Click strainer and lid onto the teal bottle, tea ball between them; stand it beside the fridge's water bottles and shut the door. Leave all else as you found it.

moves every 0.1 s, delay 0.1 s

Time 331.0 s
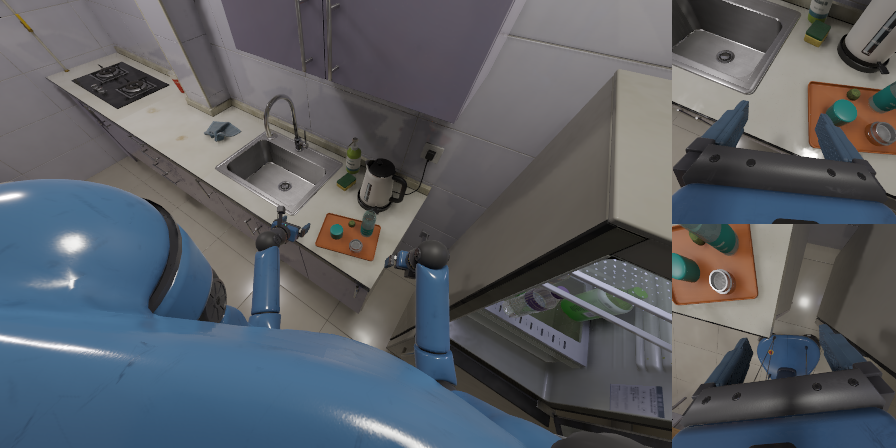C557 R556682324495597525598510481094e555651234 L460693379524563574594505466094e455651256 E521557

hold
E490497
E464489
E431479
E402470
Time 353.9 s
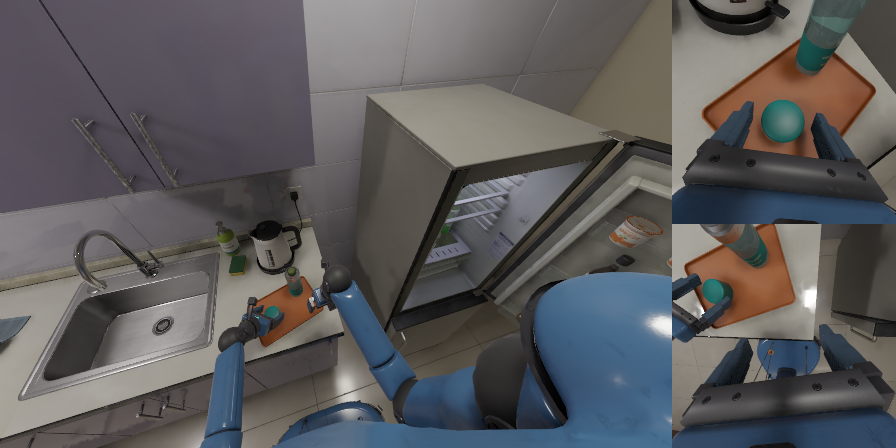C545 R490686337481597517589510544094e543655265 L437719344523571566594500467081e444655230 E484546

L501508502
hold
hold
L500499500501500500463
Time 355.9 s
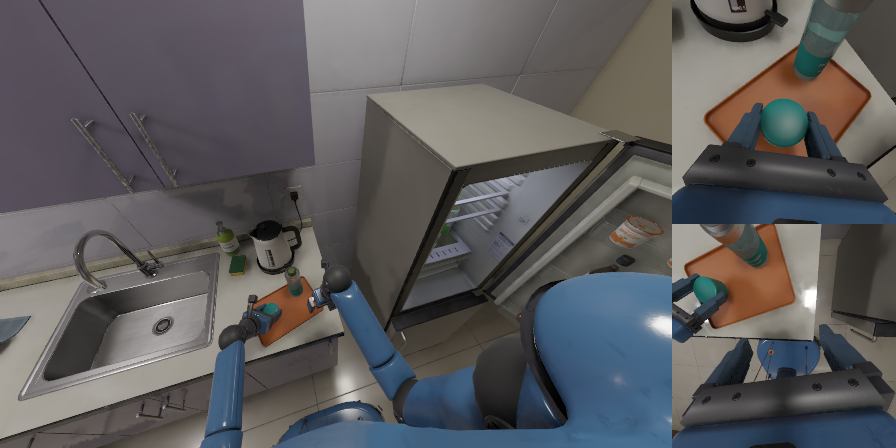C545 R490686337481597517589510544094e543655264 L438713345523570567595500467058e444655229 E484546

L512455509
L515456511
L517458513
L518459514
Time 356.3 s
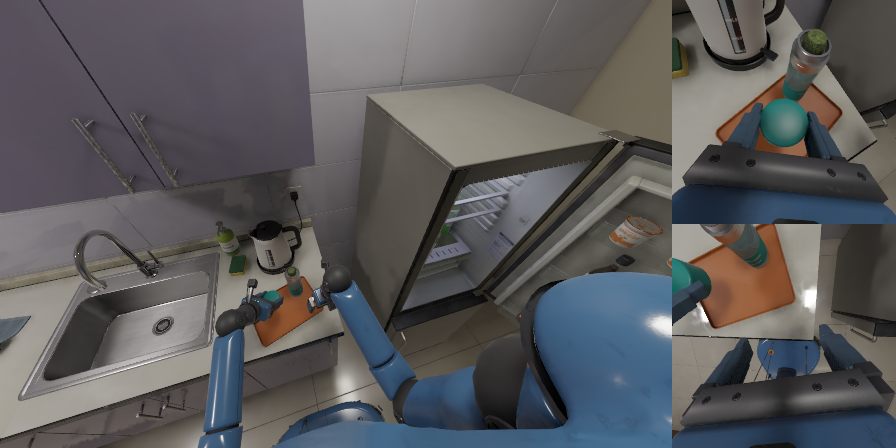C545 R489686337481597517589510544094e543655265 L443693348523571567595500468058e444655230 E484546

L517462513
L514469510
L510479507
L505488504500500500500
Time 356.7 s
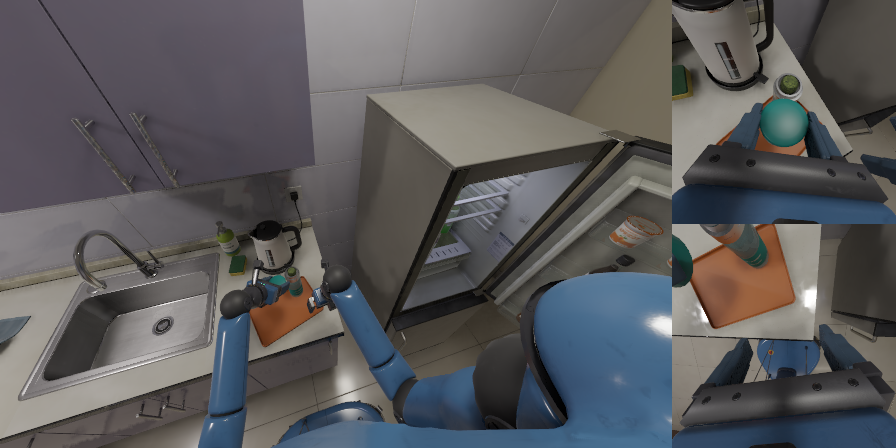C545 R489686337481597517589510544094e543655264 L450678354523571567595500468058e443655237 E484546

hold
hold
hold
L504501511496500501500
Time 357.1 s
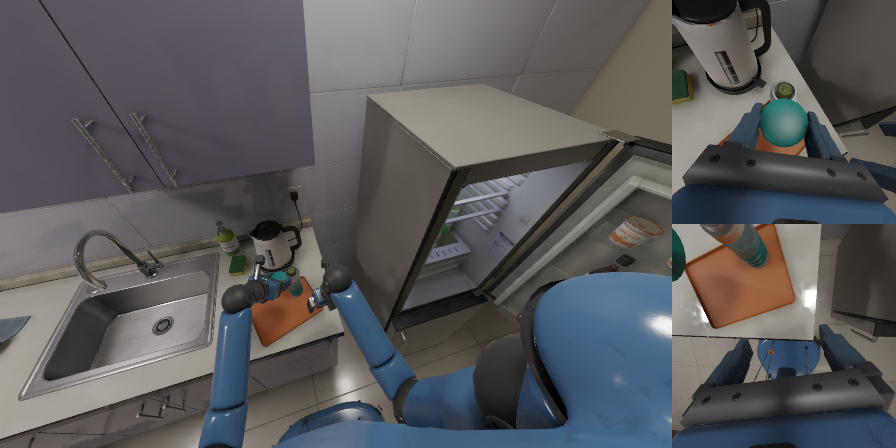C545 R490686337481597517589510544094e543655265 L451675355523571567595500468058e444655239 E484546

L508501524491500503500
L512501534487500504500
L513502539486500505500
L512503535486500505500
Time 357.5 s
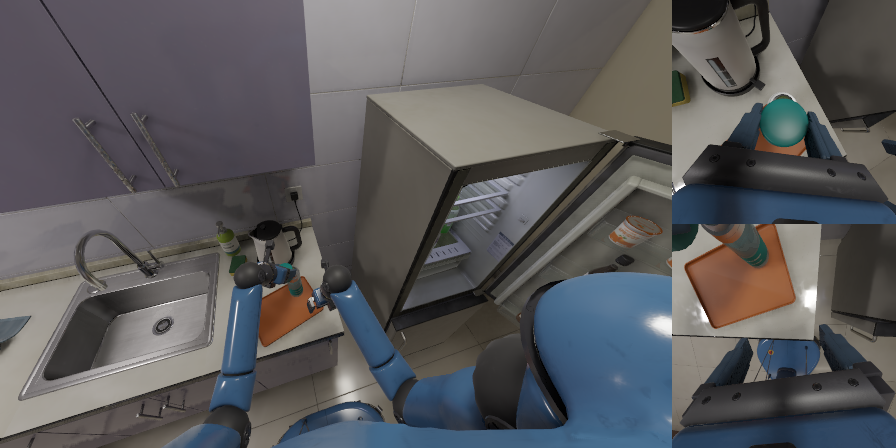C545 R490686337481597517589510544094e543655265 L455675366519580556595500467058e444652253 E484546

L509506526488500504500
L505511513491500503500
L502514503494500502500
L500512499497500501500
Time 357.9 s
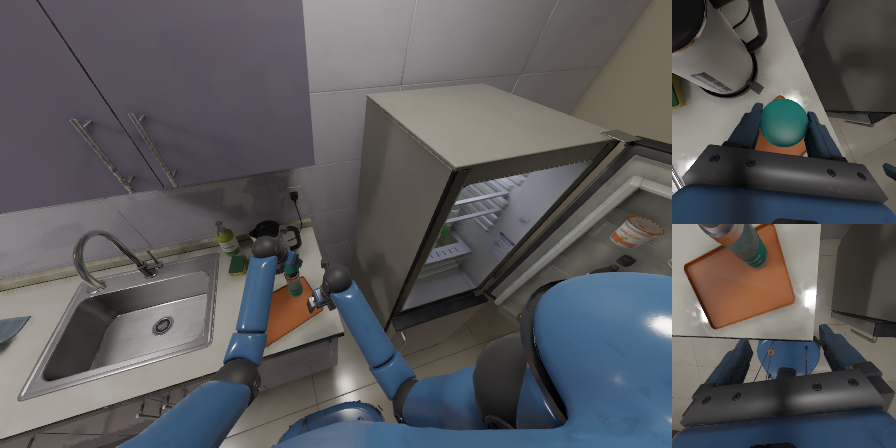C546 R489686337481597517589510544094e543655264 L458679375514590542595500467058e446644272 E484546

L499507498
L499503497
L498502496
L498501496504500499500
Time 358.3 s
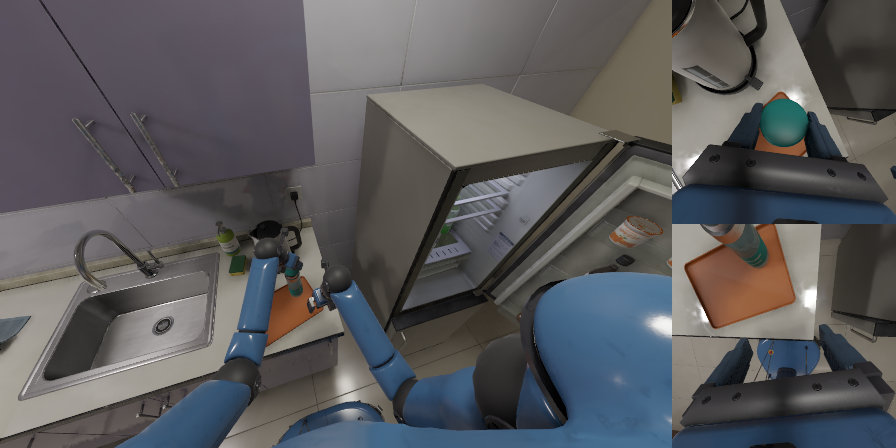C545 R490686337481597517589510544094e543655265 L458682375514590540595500467058e446644273 E484546

L499501496509500497500
L499502496514500495500
L499502496516500495500
L499502496515500495500
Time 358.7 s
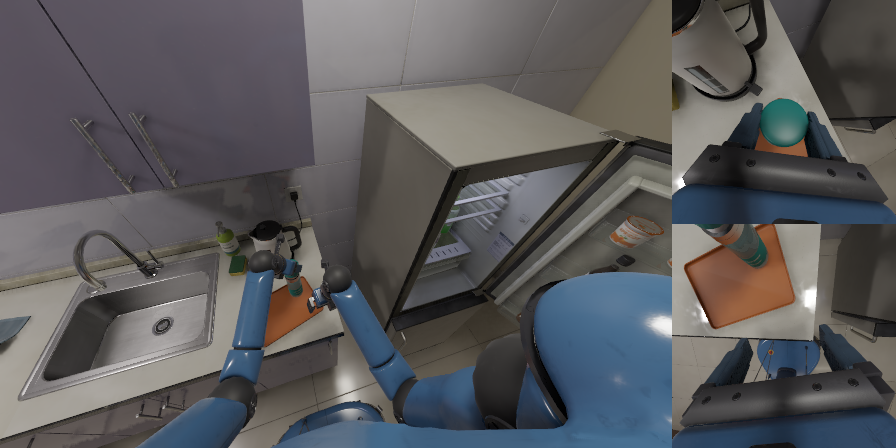C545 R489686337481597517589510544094e543655264 L458683373519582554595500467058e445648264 E484546

L499503498513500495500
L500504500508500497500
L500503500504500499500
hold
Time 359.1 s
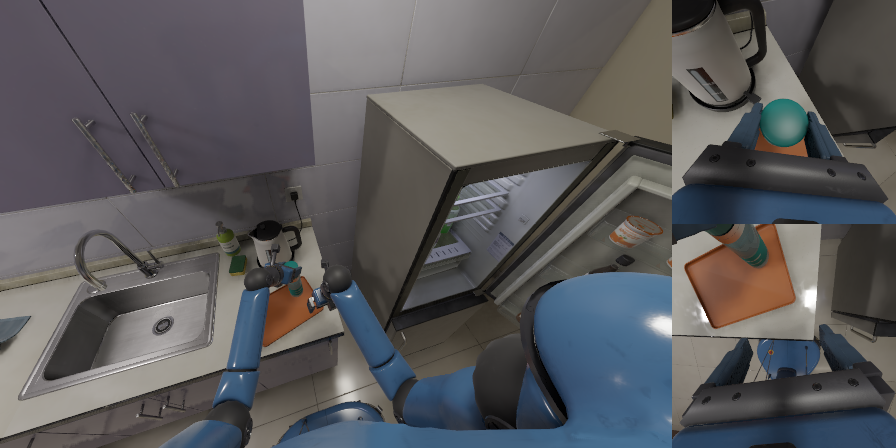C545 R490686337481597517589510544094e543655265 L457685373523571566595500468058e444651255 E484546

hold
hold
L500504500
L500508500
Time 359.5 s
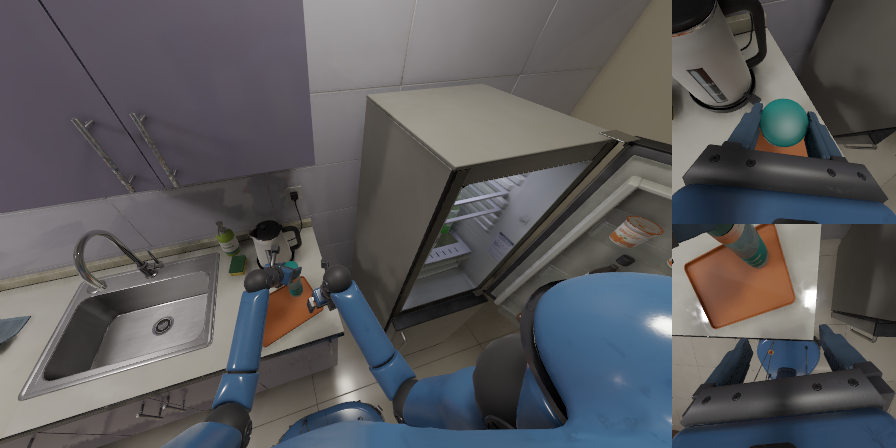C545 R489686337481597517589510544094e543655265 L457685373523571567595500467058e444652254 E484546

L500512499
L500516500
L500519500
L500521500
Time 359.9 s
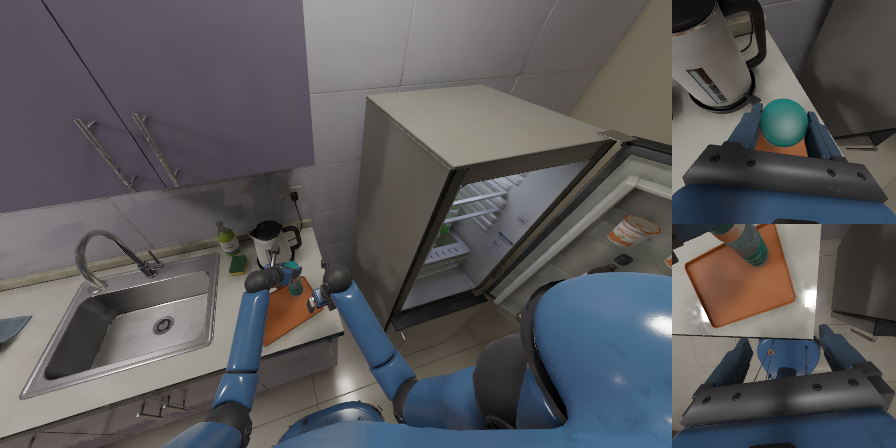C545 R489686338481597517589510544094e543655266 L457685374523569568595501468058e444652255 E484546

L500522500
L499521500
L499516500
L500509500
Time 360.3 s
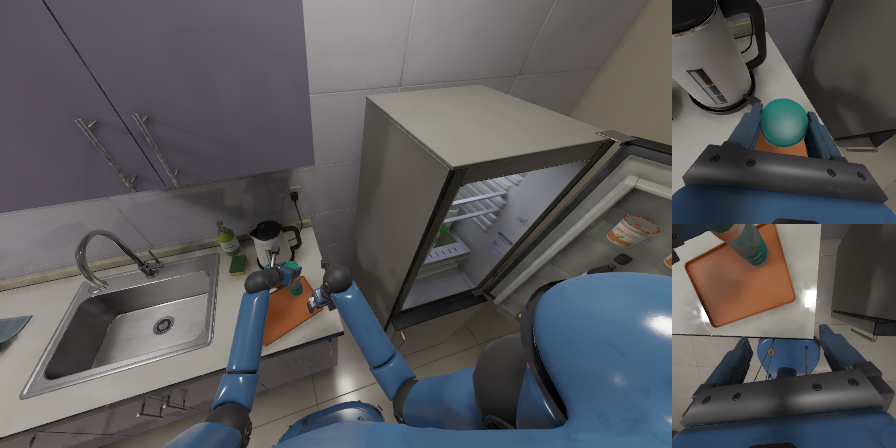C545 R489686338481597517589510544094e543655266 L457685374523568569595500468058e444652255 E484546

L500502500
L500495500
L500494499
L500494499
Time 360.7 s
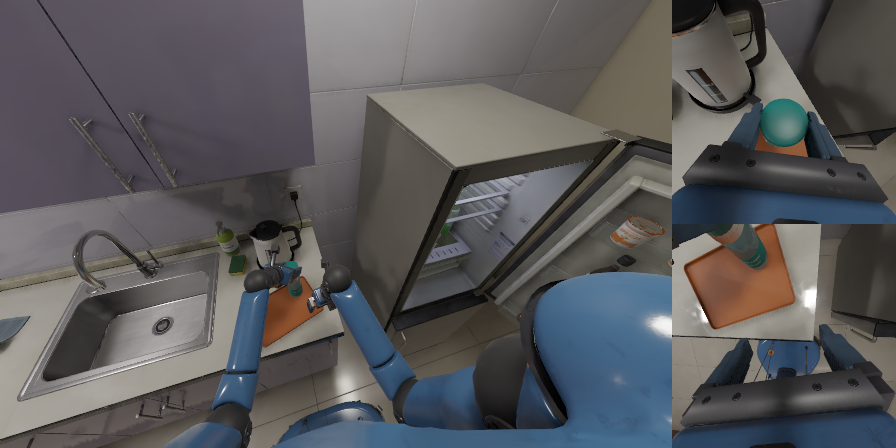C546 R490686337481597517589510544094e543655264 L457684372523571567595500467058e444652253 E484546

hold
hold
hold
hold
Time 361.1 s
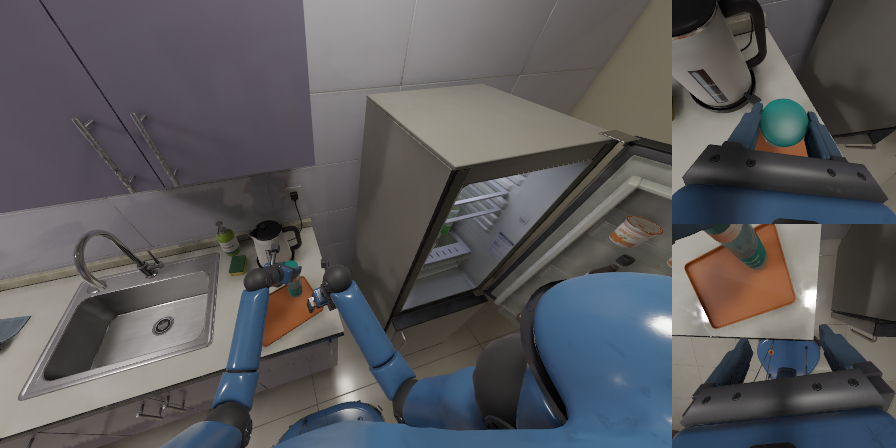C545 R489685337481597517589510544094e543655265 L457684373523571567595500467058e444652254 E484546

L500501500
L500503499
L500503499
L500502499500500500524
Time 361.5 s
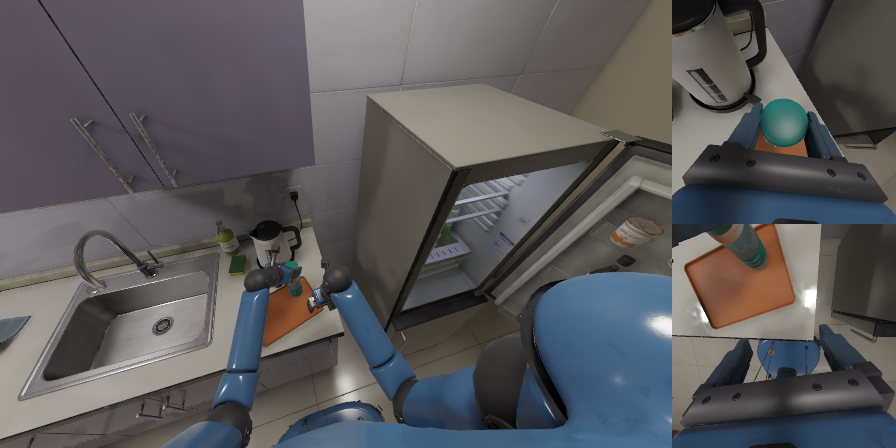C545 R490686337481597517589510544094e543655264 L457685373523571567595500467058e444652254 E484546

hold
hold
hold
hold
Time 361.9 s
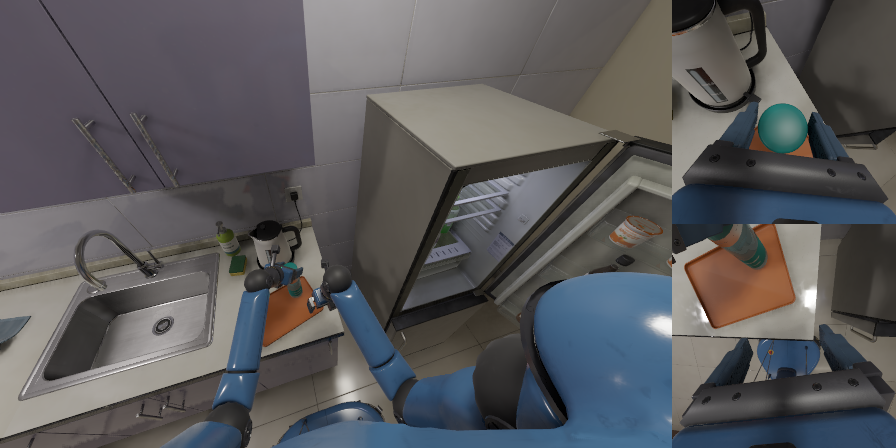C545 R489686337481597517589510544094e543655265 L457685373523571567595500467076e444652254 E484546

hold
hold
hold
R499501501498510503494 L496493488500498500500
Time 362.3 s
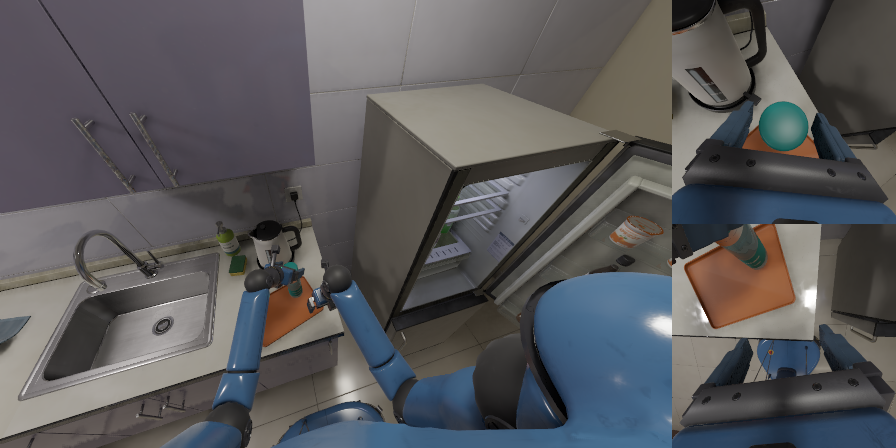C545 R490686337481597517589510544094e543655265 L457685373523571567595500467082e444652254 E484546

R497503503496521507500 L492485476500497500500
R495505504494531511500 L488479466500496500500
R494506505493538513500 L483475459500495500512
R494506506492541513500 L477478456500494500500
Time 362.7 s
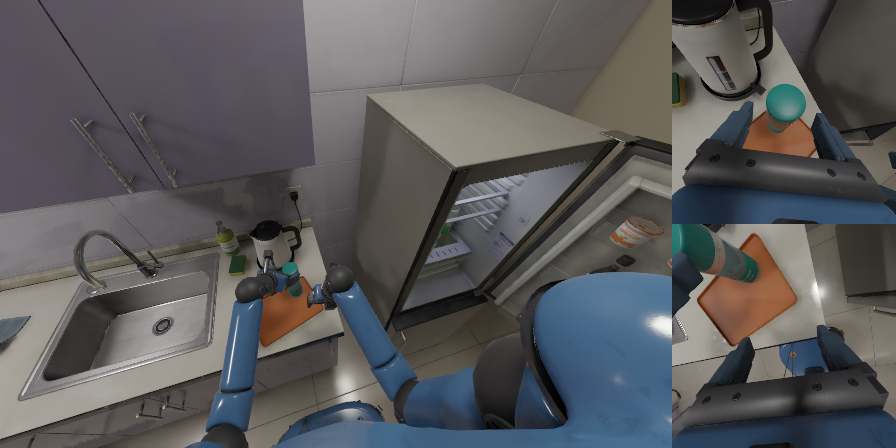C545 R488687338475595518597523509088e544655264 L453678361519571568596500472082e444654245 E484546

R495506506491542514500 L472485457500494500500
R494507506490541515500 L465495462500493500500
R494507506489540515500 L460503467500493500500
R494507507488540515500 L465507476500495500500
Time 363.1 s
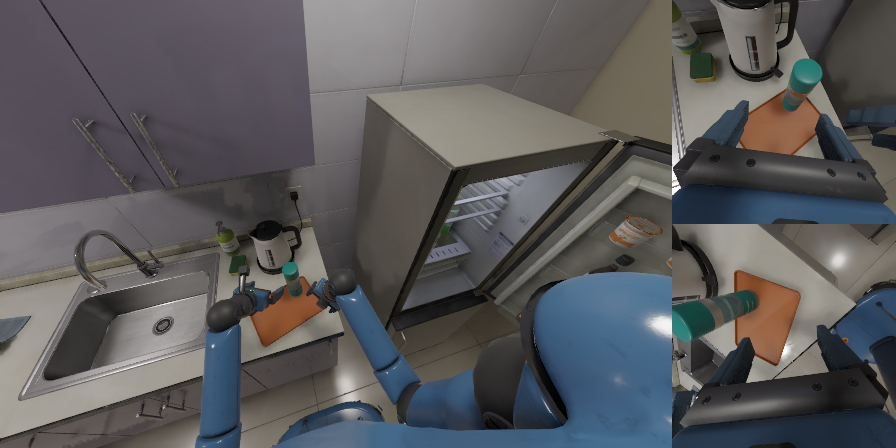C545 R485690342467592522576539448088e545655262 L440673344513571570598500482094e444655229 E484546

R494506507488540516500 L474508485500496500500
R495506507487539517500 L486505494
R495507506486539517500
R495506506485538517500 L500500500
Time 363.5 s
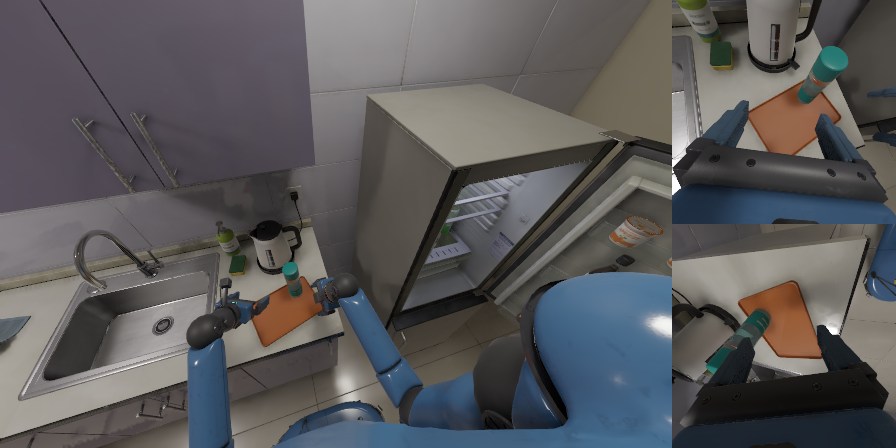C545 R483693344460588527521537410088e546655261 L430676338510571570599500486094e446655222 E484546

R494506506484537518500
R494506506484537518500
R494506506483537519500
R495506506482536519500
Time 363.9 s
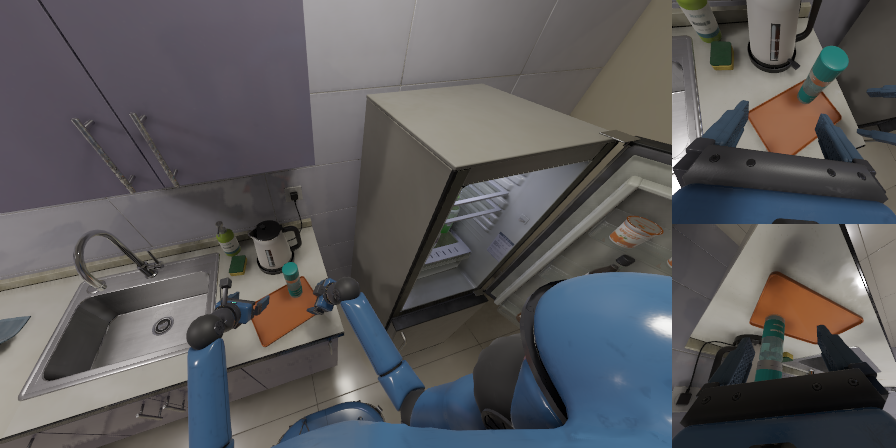C545 R480696347453583531461512409088e547655260 L430676338510571570599500487094e446655222 E484546

R495506506481535520500
R495506506480534520500
R495506506480534521500
R494505507479533521500
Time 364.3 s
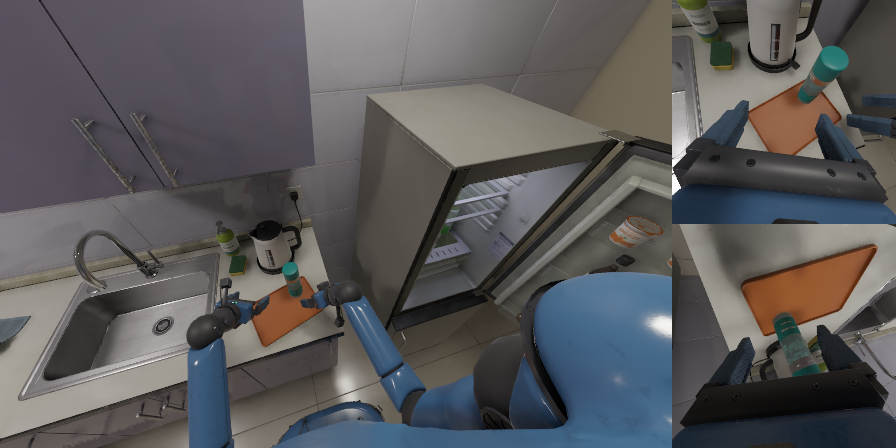C545 R478699350446577534422471444088e547655259 L430676338510571570599500487094e446655222 E484546

R494506506478532521500
R494506506478532521500
R495506506477531522500
R495506506476530523500
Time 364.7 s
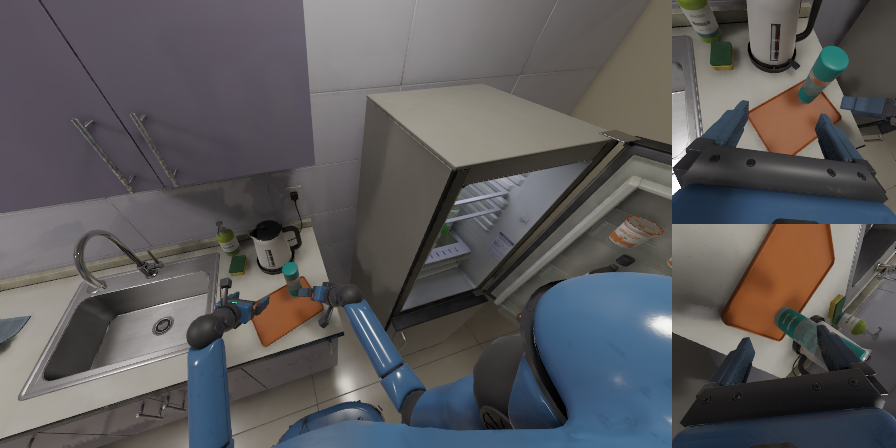C545 R475702353440570538424435500088e547655259 L430676338510571570599500487094e446655222 E484546

R495505506476530523500
R495505506475529523500
R494506506474527523500
R494506505474526523500
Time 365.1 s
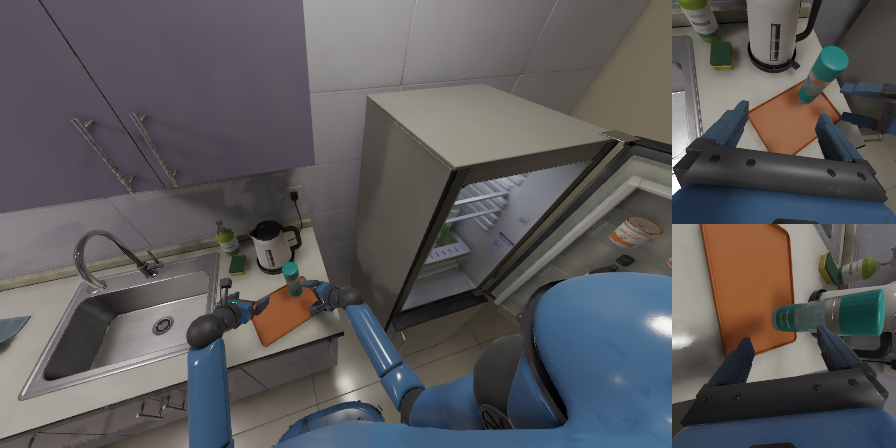C545 R473705356434563541462425554088e547655260 L430676338510571570599500487094e446655222 E484546

R495506505474526524500
R495506506473525524500
R495505506472525524500
R495505506472524524500
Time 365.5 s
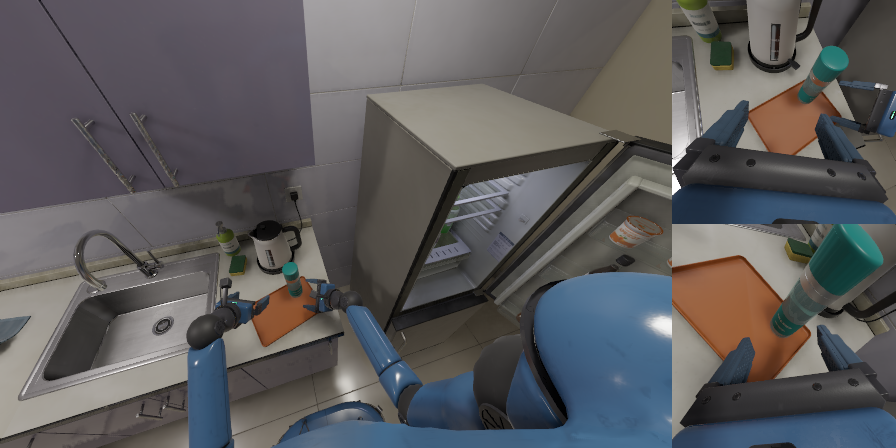C545 R470707358429555544514450586088e546655262 L430676338510571570599500487094e446655222 E484546

R496506506473522524500
R497504505478518520500
R497503503484513514500
R498501501492506507500
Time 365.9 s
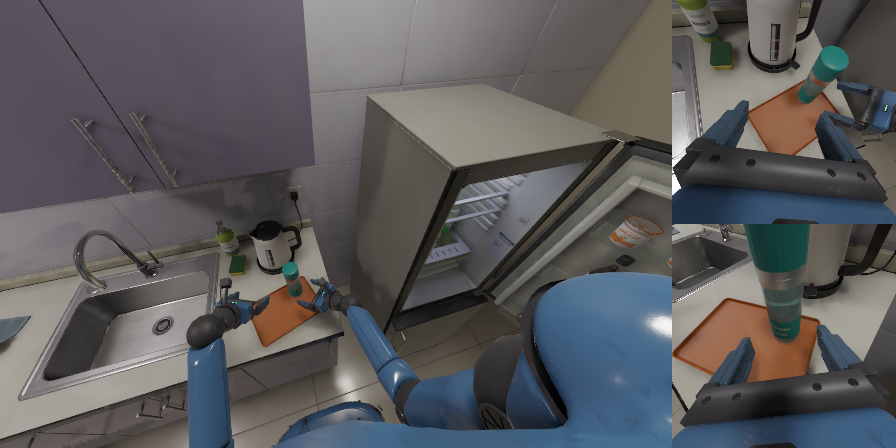C545 R469709360426548547551494586088e545655264 L430676338510571570599500487094e446655222 E484546

R500500500498502502500
hold
hold
R491502506
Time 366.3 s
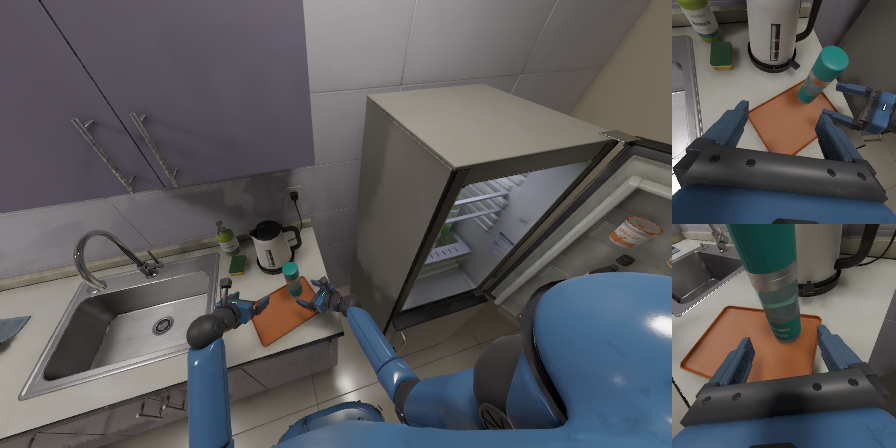C545 R469710361426547548554500584088e544655265 L430676338510571570599500487094e446655222 E484546

R482505512
R477507516
R476508517
R478506515
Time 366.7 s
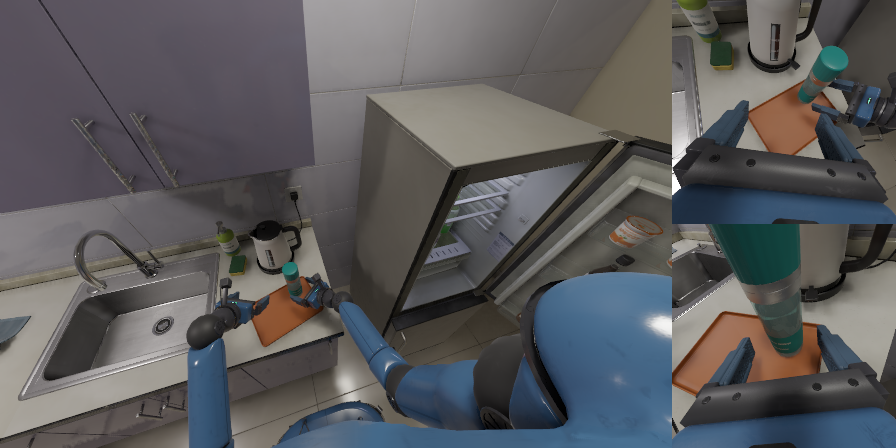C545 R461712366426547548554500584088e540654272 L430676338509571570599500487094e446655222 E484546

R482503511
R486501509
R488499507
R493499504
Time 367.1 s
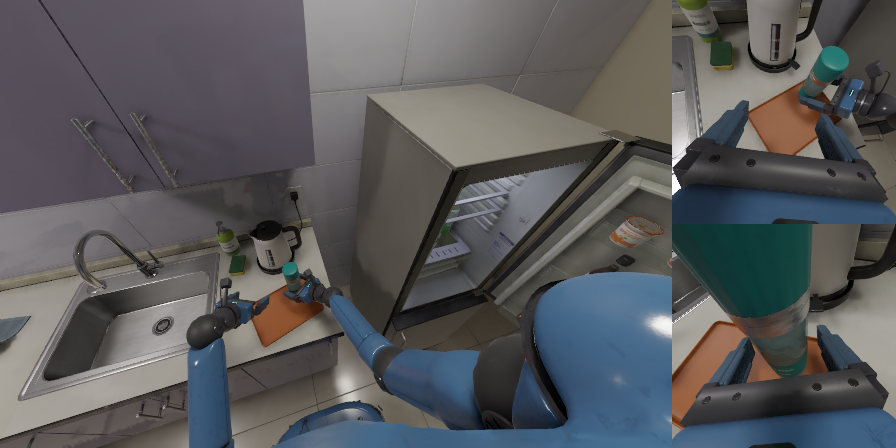C545 R453714371426547548554500584088e534651281 L430676338510571570599500487094e446655222 E484546

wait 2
R500500500500500500460
R500500500500500500460
R500500500500500500460
hold
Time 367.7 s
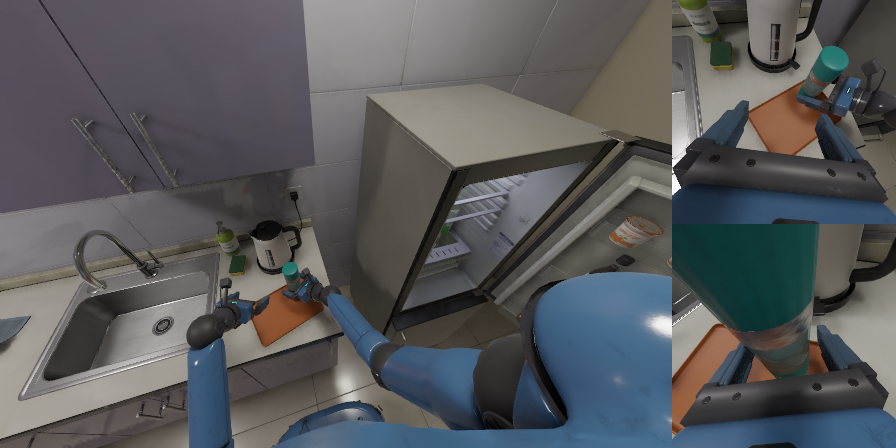C545 R452714372426547548554500584088e533650283 L430676338510571570599500487094e446655222 E484546

hold
R500499500500500500470
hold
hold
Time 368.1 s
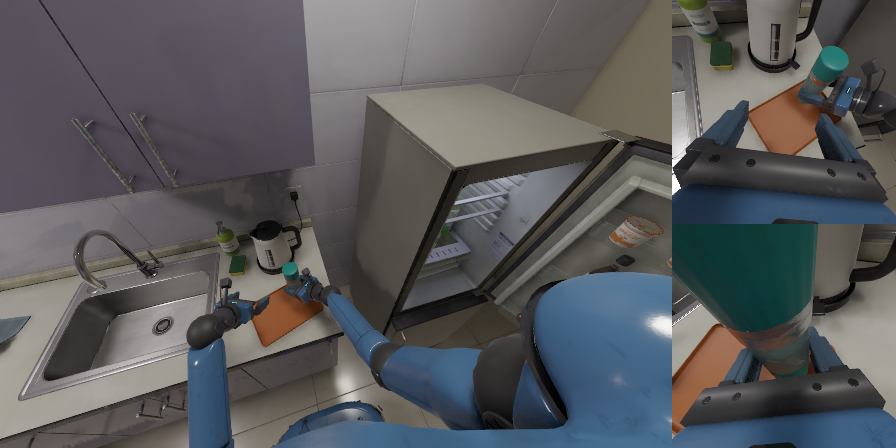C545 R452714372426547548554500584062e533650283 L430676338510571570599500487094e446655222 E484546

hold
hold
hold
hold
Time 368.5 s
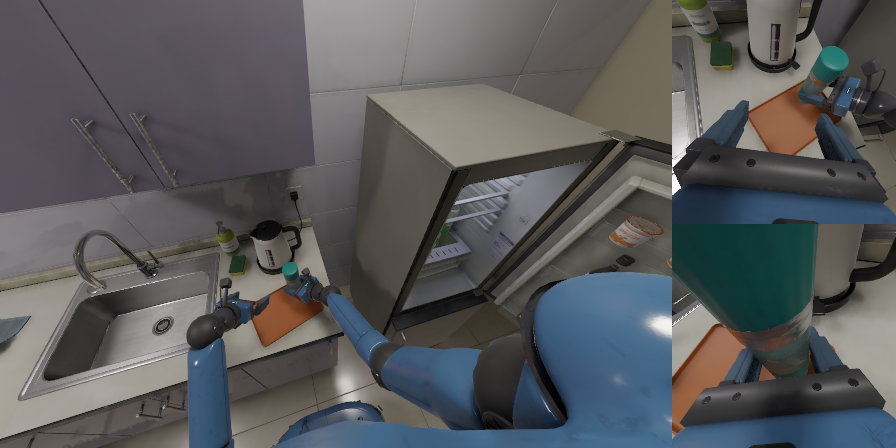C545 R452714372426547548554500584062e533650282 L430676338510571570599500487094e446655222 E484546

hold
hold
R504488496
R509479490500501500500
R520479479501503500500
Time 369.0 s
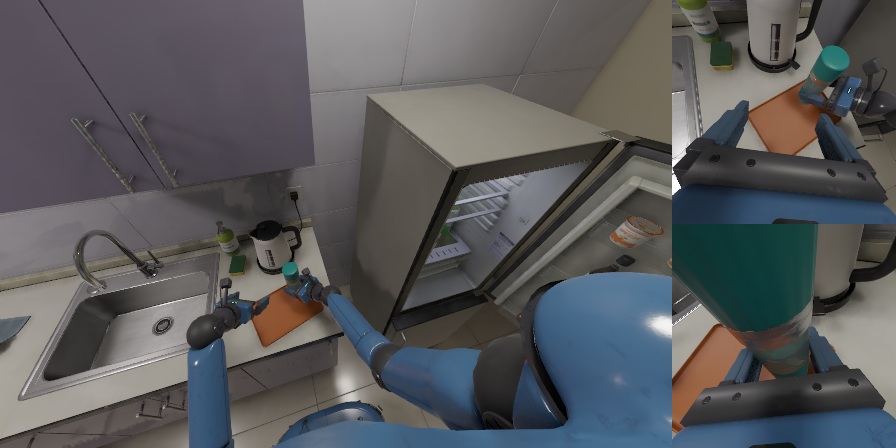C545 R453712371426547548554500584062e534651281 L430676338510571570599500487094e446655222 E484546

R530483468501504501500
R535485463500505501500
R535486463500505501500
R534488464501505500500
